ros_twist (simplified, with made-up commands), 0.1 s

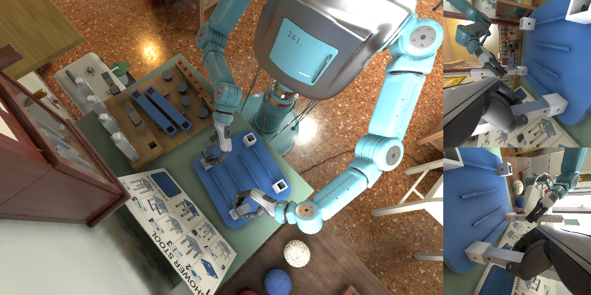R 563 -48 900, 65 -26 -72, 40 92 3, 19, tips 16 30 124, 22 64 125, 5 64 124. L 644 150 899, 64 -28 -71, 39 92 -1, 19, tips 15 -30 124, 21 -63 125, 4 -64 125. Base. Camera 769 93 1732, -29 -14 -95, -60 79 7

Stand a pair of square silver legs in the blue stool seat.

right_twist: {linear: {x: 0.004, y: -0.001, z: -0.059}, angular: {x: 0.00, y: 0.00, z: 0.00}}
right_gripper: {position: 0.004}
right_thumb: {thumb_x: 0.000, thumb_y: 0.000, thumb_z: 0.000}
right_index: {index_x: 0.000, index_y: 0.000, index_z: 0.000}
right_middle: {middle_x: 0.000, middle_y: 0.000, middle_z: 0.000}
left_twist: {linear: {x: -0.008, y: -0.002, z: -0.069}, angular: {x: 0.00, y: 0.00, z: 0.00}}
left_gripper: {position: 0.004}
left_thumb: {thumb_x: 0.000, thumb_y: 0.000, thumb_z: 0.000}
left_index: {index_x: 0.000, index_y: 0.000, index_z: 0.000}
left_middle: {middle_x: 0.000, middle_y: 0.000, middle_z: 0.000}
cmd_vel: {linear: {x: 0.000, y: 0.000}, angular: {z: 0.00}}
